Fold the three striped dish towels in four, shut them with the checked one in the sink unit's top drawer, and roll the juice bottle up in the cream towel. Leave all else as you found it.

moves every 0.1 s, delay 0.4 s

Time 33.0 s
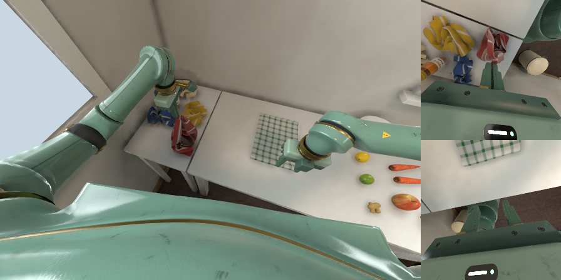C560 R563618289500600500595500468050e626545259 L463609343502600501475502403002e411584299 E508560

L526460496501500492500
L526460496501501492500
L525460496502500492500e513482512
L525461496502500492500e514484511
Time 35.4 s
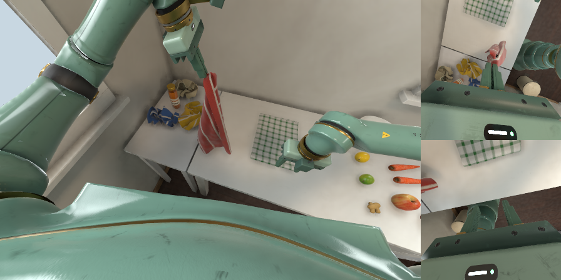C560 R563618289500600500595500468050e626545259 L492563339533594506478514403002e419553317 E508560

hold
hold
hold
hold
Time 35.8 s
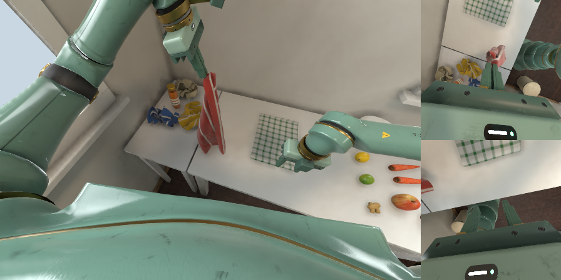C560 R563618289500600500595500468050e626545259 L492562339533594506478514403002e419553317 E508560

hold
hold
hold
hold
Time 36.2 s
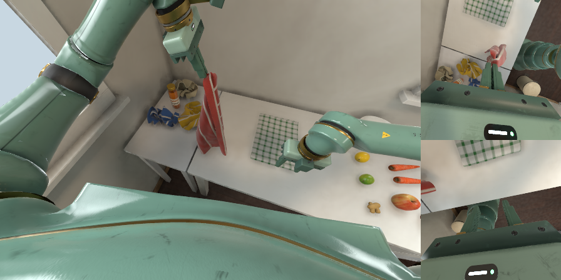C560 R563618289500600500595500468050e626545259 L492562339533594506478514403002e419553317 E508560

hold
hold
hold
hold
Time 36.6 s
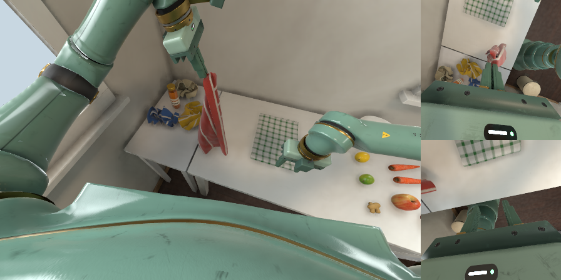C560 R563618289500600500595500468050e626545259 L492562339533594506478514403002e419553317 E508560

hold
hold
hold
hold
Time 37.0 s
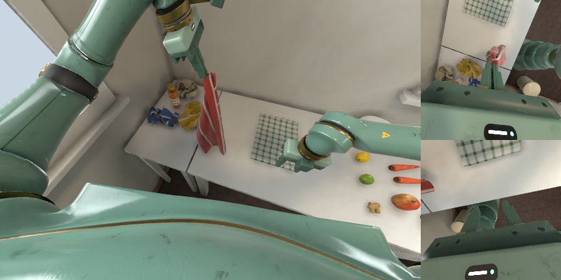C560 R563618289500600500595500468050e626545259 L492562339533594506478514403002e419553317 E508560

hold
hold
hold
hold
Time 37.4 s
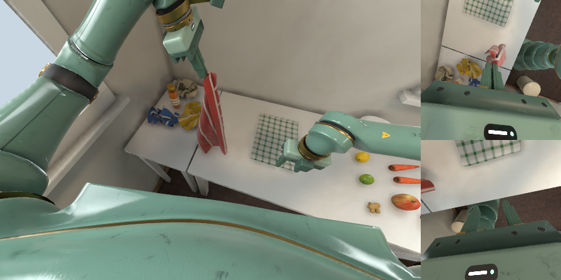C560 R563618289500600500595500468050e626545259 L492562339533594506478514403002e419553317 E508560

hold
hold
hold
hold
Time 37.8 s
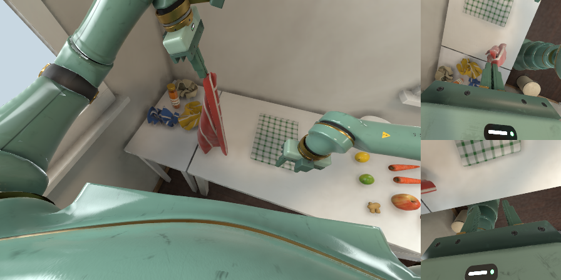C560 R563618289500600500595500468050e626545259 L492562339533594506478514403002e419553317 E508560

hold
hold
hold
hold
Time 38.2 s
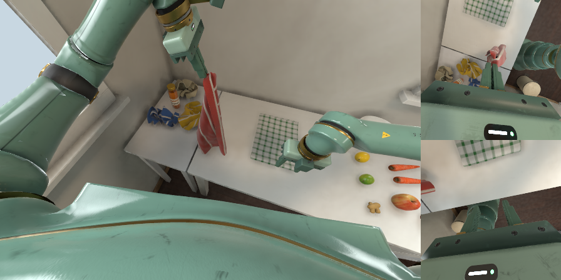C560 R563618289500600500595500468050e626545259 L492562339533594506478514403002e419553317 E508560

hold
hold
hold
hold
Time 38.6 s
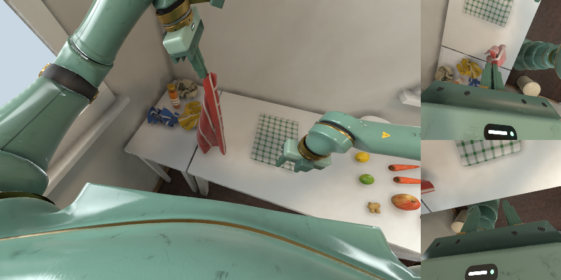C560 R563618289500600500595500468050e626545259 L492562339533594506478514403002e419553317 E508560

hold
hold
hold
hold
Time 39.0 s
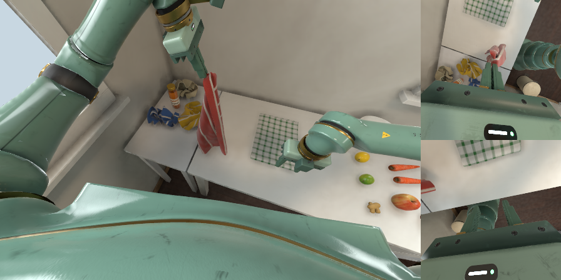C560 R563618289500600500595500468050e626545259 L492563339533594506478514403002e419553317 E508560

hold
hold
hold
hold
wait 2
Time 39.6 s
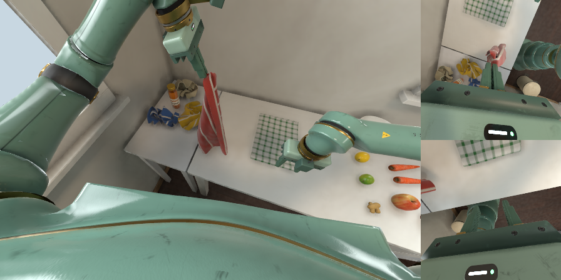C560 R563618289500600500595500468050e626545259 L492562339533594506478514403002e419553317 E508560

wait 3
R498499499
R495500498499501502500
R490500498498502505500
R486500497497502508500
R481499496496503510500
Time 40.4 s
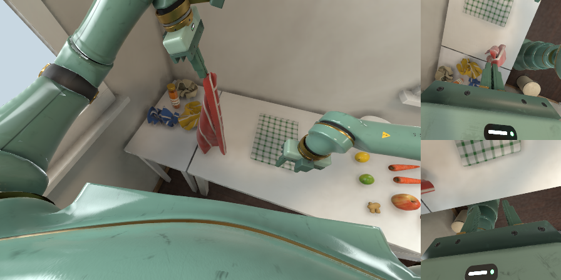C560 R563618289500600500595500468050e626545259 L492562339533594506478514403002e419553317 E508560

R476498496495504512500
R471497495494505515500
R467494496493506517500e500506500
R463490497492508520500e498506501
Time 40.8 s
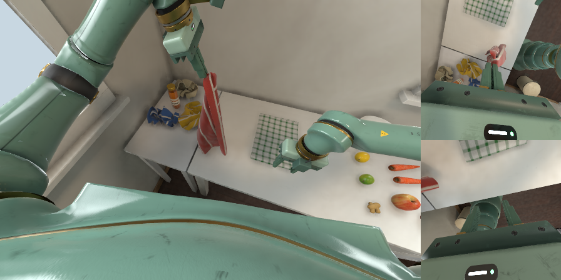C560 R560618289495600498594504466050e626546259 L492562339533594506478514403002e419553317 E508560

R459485500492511522500e498509500
R457480503490513524500e498512499
R457475507489515526500e498513498
R457469512488518528500e498514497
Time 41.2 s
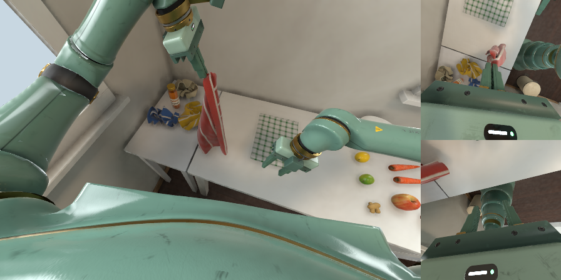C560 R547617287472596489588521458050e625549259 L492562339533594506478514403002e419553317 E508560

R460464519487521529500e497515496
R464459527486523530500e497516495
R471455536484526531500e497517495
R481455544482529531500e497518494
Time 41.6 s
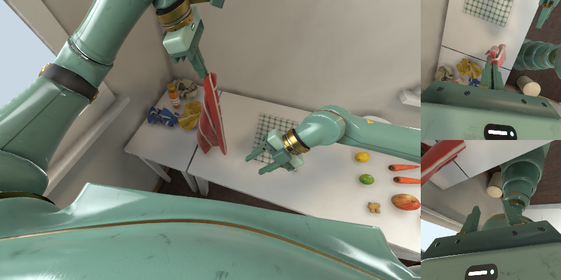C560 R529609288440578485568540439050e624554260 L492562339533594506478514403002e419553317 E508560

R492455553480532532500e496519493
R504459560478533531500e495519493
R515465565476534531500e493521493
R525472568474535532500e491522494
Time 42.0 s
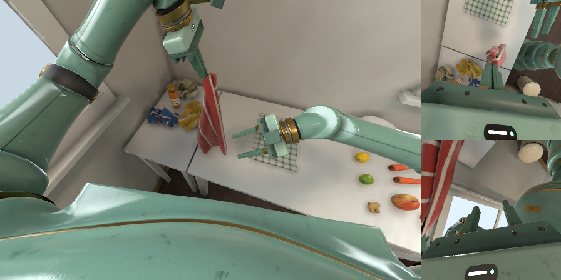C560 R515594297413549494531546417050e622560259 L492563339533594506478514403002e419554317 E508560

R534480567472535532500
R539489565469534532500
R541499559467532533500e483526500
R540509552465530533500e480527502
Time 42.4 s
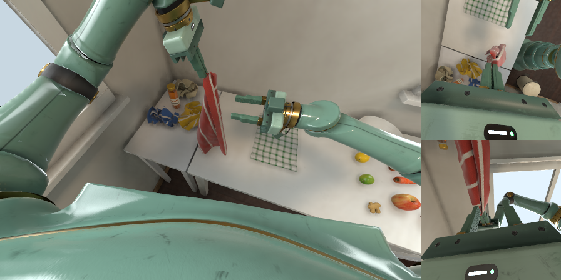C560 R514574324406506534467511406050e620567257 L492562339533594506478514403002e419553317 E508560

R538520542464527533500e477527502
R533530532463525533500e475526502
R527539521461522533500e474525502
R520545510460519532500e474523501
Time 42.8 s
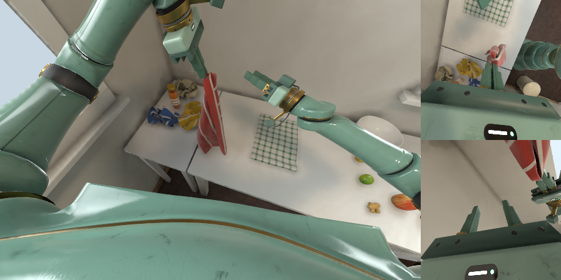C560 R530569352434493575437450440050e615576257 L492563339533594506478514403002e419553317 E508560

R513548499461515530500e475521499
R506549490462512528500e476520498
R499546483464509526500e477518497
R494541477466507525500e479515497
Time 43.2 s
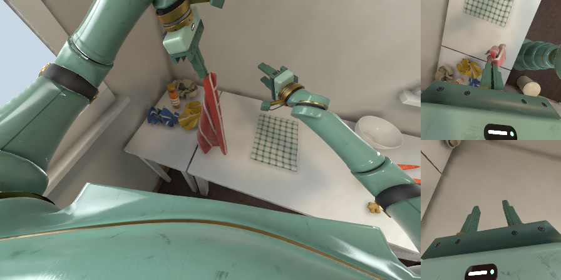C560 R544581367463516592463407501050e605587258 L492562339533594506478514403002e419553317 E508560

R490534473468504523500e481513496
R488528471471501521500e481512497
R486522471474499520500e482511496
R486516472477498518500e484509496
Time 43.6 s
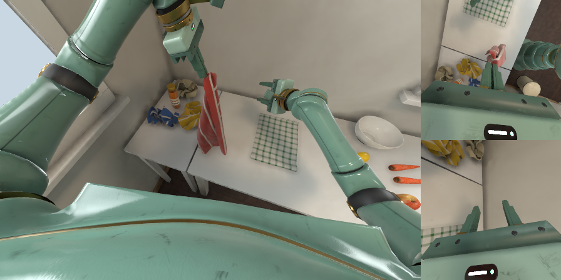C560 R548601364465550579508417556050e595595257 L492562339533594506478514403002e419553317 E508560

R486511473480498517500e486508496
R488507475483497515500e488507496
R490505479486497513500e490505497
R491503482489497511500e491504497
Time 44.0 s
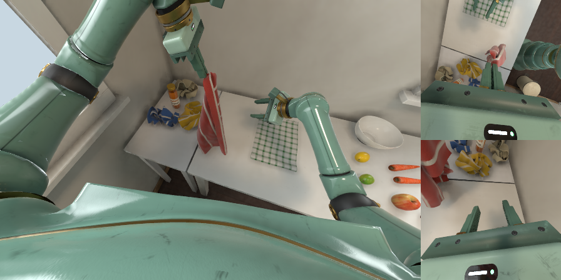C560 R543614352447565555532455583050e587601254 L492562339533594506478514403002e419553317 E508560

R493501485491497508500e492503498
R495500488494497506500e494503499
R497500492496498505500e496502499
R498500496497499503500
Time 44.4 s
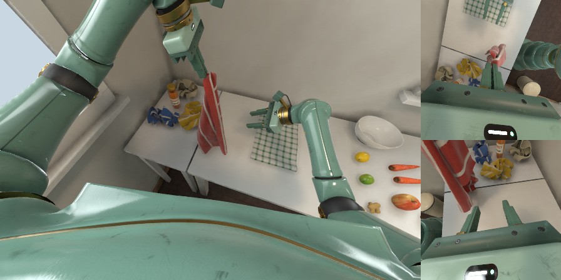C560 R538618341431562536535486592050e582604252 L492562339533594506478514403002e419553317 E508560

hold
R500499499
hold
hold
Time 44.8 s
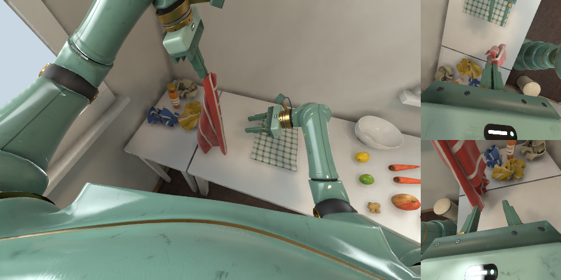C560 R536619336423558527533499594050e579605251 L492562339533594506478514403002e419553317 E508560

R500500500 L500498500502507500500
L501496500504514501500
L502496500505516502500
L502496500505516502500e501493502
L501496500505516502500e500493502
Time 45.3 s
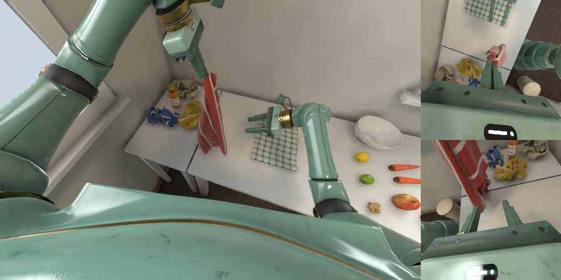C560 R535618336423557526533500595050e579605251 L492563339533594506478514403002e419553317 E508560

L500496500505516502500e501492502
L501496500505516501500e500494501
L501496500505516501500e502495501
L501496500505516502500e503493502
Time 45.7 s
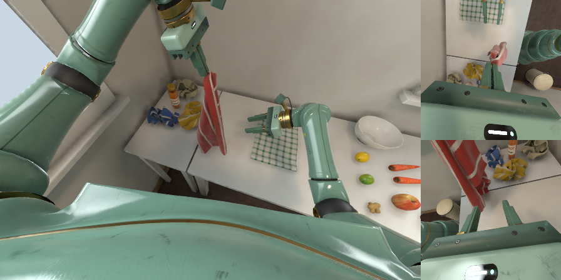C560 R535619336423558526533500595050e579605251 L493561339532594505457520412002e420552317 E508560

L502496500505516502500e501492502
L502496500505516501500e501495501
L501496500505516501500e502494501
L501496500505516502500e501493501
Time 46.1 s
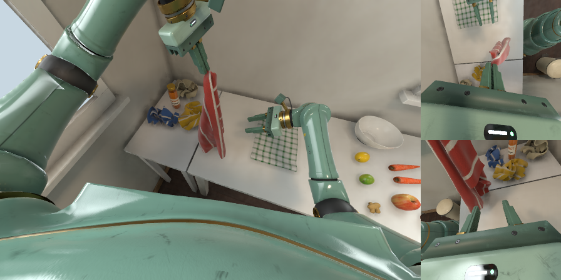C560 R535619336423558526532500595050e579605251 L494560339531595505437524426002e421550318 E508560

L501496500505516502500e503494502
L501496500504516502500e501495501
L501496501505516502500e501492501
L502495501505515502500
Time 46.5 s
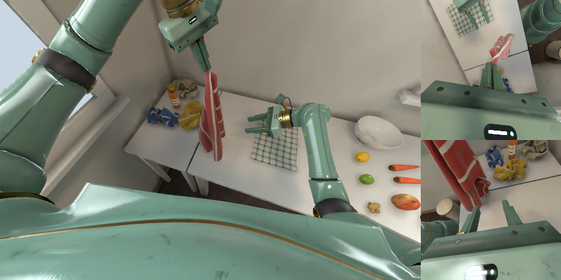C560 R535619336423558526532500595050e579605251 L494558339530595504421527446002e421547318 E508560

L502496500505515501500
L501496500505516501500e501494501
L501496500505516502500e500492501
L501495500505516502500e501492501
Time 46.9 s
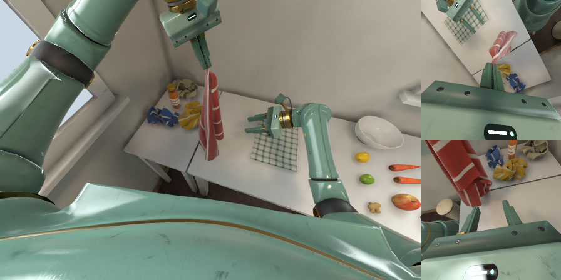C560 R535619336423558526533500595050e579605251 L495557340528596504409528468002e422544319 E508560

L502496500504515502500e500493500
L501497500503510501500
hold
hold
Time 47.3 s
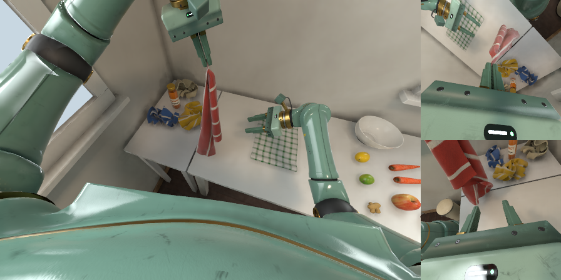C560 R535618336423558526533500595050e579605251 L495555340526596505404527492002e423541319 E508560

hold
hold
hold
hold
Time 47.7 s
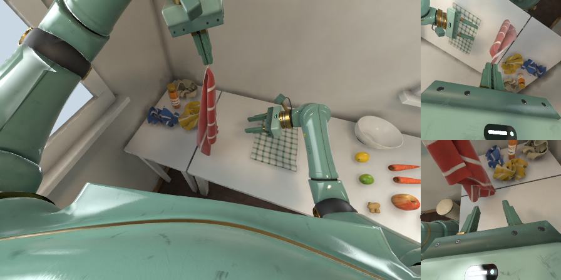C560 R535619336423558526532500595050e579605252 L496554340525597505403525508002e423540320 E508560

hold
hold
hold
hold
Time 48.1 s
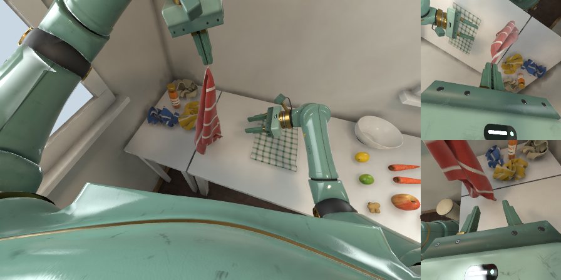C560 R535619336423558526533500595050e579605251 L496554340525597505403525508002e423540320 E508560

hold
hold
hold
hold
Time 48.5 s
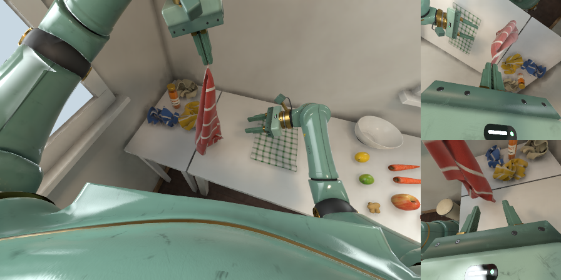C560 R535619336423558526533500595050e579605251 L496554340525597505403525508002e423540320 E508560

hold
hold
hold
hold
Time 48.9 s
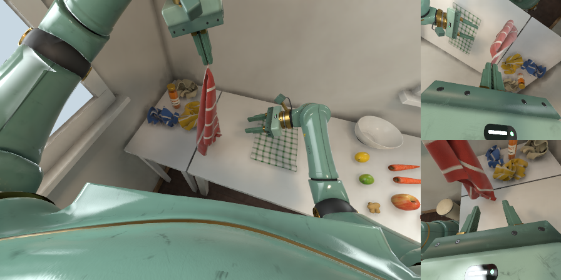C560 R535619336423558526533500595050e579605251 L496554340525597505403525508002e423540320 E508560

hold
hold
hold
R493498500500493502497
